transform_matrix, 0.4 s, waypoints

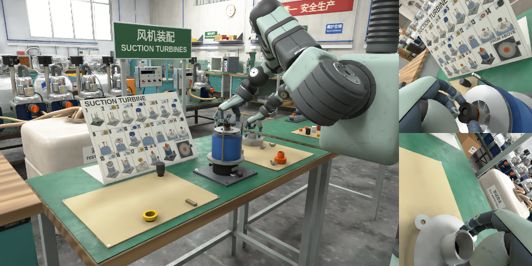R 657 -368 43, 0 0 -100, 87 48 0, 49, tips 13 8 105, 20 70 105, 5 70 105, -8 33 55. L 497 9 174, 0 1 -100, -70 -71 0, 15, tips 14 -20 91, 14 -59 91, 6 -36 62, -9 -34 55. Base. Camera -164 769 416, 70 -67 -26, -69 -73 1
right matrix: -0.484 0.875 0.004 0.657 0.875 0.484 -0.004 -0.368 -0.005 0.001 -1.000 0.043; gripper: 0.049; thumb: 0.013 0.008 0.105; index: 0.020 0.070 0.105; middle: 0.005 0.070 0.105; ring: -0.008 0.033 0.055
left matrix: 0.712 -0.702 -0.004 0.497 -0.702 -0.712 0.006 0.009 -0.007 -0.002 -1.000 0.174; gripper: 0.015; thumb: 0.014 -0.020 0.091; index: 0.014 -0.059 0.091; middle: 0.006 -0.036 0.062; ring: -0.009 -0.034 0.055
base: 0.000 0.000 0.000

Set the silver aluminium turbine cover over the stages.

right matrix: -0.484 0.875 0.003 0.657 0.875 0.484 -0.004 -0.367 -0.006 0.001 -1.000 0.043; gripper: 0.050; middle: 0.006 0.071 0.105; ring: -0.008 0.034 0.055
left matrix: 0.499 -0.867 -0.004 0.498 -0.867 -0.499 0.010 0.010 -0.011 -0.002 -1.000 0.173; gripper: 0.010; thumb: 0.014 -0.024 0.090; index: 0.015 -0.054 0.091; ring: -0.008 -0.034 0.055
